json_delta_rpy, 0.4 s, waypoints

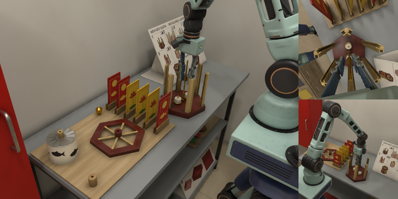R 423 -147 966, 0 0 -100, 100 -6 0, 28. Base. Camera -48 745 1501, 50 -67 -55, -79 -61 4

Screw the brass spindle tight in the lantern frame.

{"arm": {"position": {"x": -2.0, "y": -0.8, "z": 0.0}, "rotation": {"roll": -0.1, "pitch": 0.0, "yaw": 50.6}}, "base": {"forward": -0.7, "left": -0.5, "turn_left": 0.0}}
